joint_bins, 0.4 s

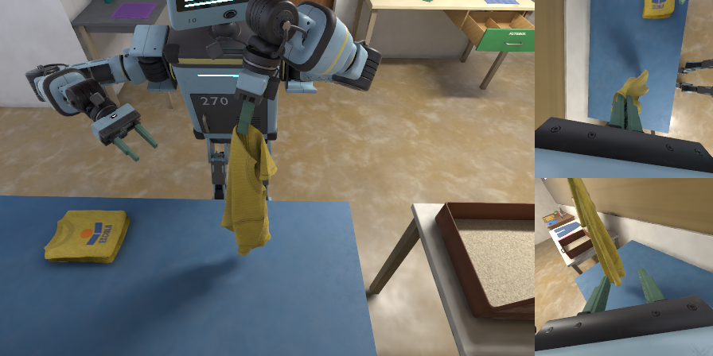R joints 89 75 -58 132 96 -40 3, 432 -182 434, 53 74 -41, 82 -58 0, 50. L joints 131 22 -72 73 103 -102 -43, 512 89 581, 25 -26 -93, -94 15 -29, 2. Torso joints 487. Base. Camera 1010 144 1000, -65 -1 -76, -2 100 0

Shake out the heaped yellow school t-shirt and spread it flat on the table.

128 128 128 128 129 128 127 116 131 124 125 127 122 125 120 0 128 128 128 128
